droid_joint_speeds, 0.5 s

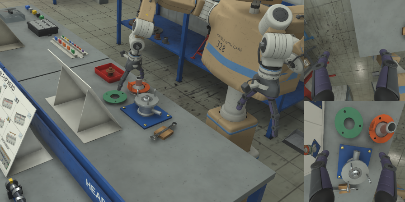R joints 111 21 -132 94 -68 14 -38, 411 -301 140, -3 -22 -98, -96 -26 9, 126, tips 0 -75 146, 0 73 147. L joints -24 146 24 89 -76 50 -149, 372 428 382, 0 0 -100, 0 -100 0, 126, tips 0 75 146, 0 -74 147. Torso joints 604. Base. Camera 1099 991 961, -45 -72 -53, -86 50 6

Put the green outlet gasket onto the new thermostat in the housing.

[-0.04, 0.31, 0.03, -0.16, 0.05, 0.00, -0.72, 0.00, 0.000, 0.000, 0.000, 0.000, 0.000, 0.000, 0.00, 0.00, 0.00, 0.00, 0.00, 0.00, 0.00, 0.00, 0.000, 0.000, 0.000, 0.000, 0.000, 0.000, 0.001, 0.000, 0.000, 0.000]
